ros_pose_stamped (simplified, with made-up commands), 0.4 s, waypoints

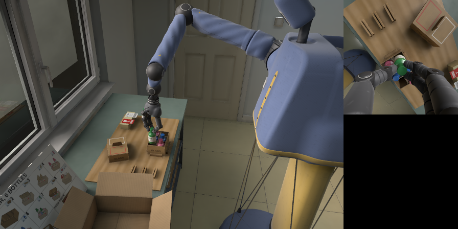R 716 -74 182, 7 -5 -100, 82 -57 8, 13, tips 0 -19 176, 15 16 177, -15 17 178. Base. Camera 396 1185 1060, 14 -84 -52, -99 -17 1
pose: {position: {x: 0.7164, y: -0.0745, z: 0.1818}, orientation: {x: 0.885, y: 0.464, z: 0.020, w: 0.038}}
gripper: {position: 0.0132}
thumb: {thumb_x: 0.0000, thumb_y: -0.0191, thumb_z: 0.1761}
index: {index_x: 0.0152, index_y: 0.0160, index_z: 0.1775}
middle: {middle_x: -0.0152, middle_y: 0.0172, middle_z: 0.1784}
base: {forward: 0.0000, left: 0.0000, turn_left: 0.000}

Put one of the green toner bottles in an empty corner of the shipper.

pose: {position: {x: 0.7155, y: -0.0743, z: 0.1403}, orientation: {x: 0.885, y: 0.464, z: 0.019, w: 0.039}}
gripper: {position: 0.0004}
thumb: {thumb_x: 0.0000, thumb_y: -0.0098, thumb_z: 0.1725}
index: {index_x: 0.0152, index_y: 0.0098, index_z: 0.1752}
middle: {middle_x: -0.0152, middle_y: 0.0088, middle_z: 0.1756}
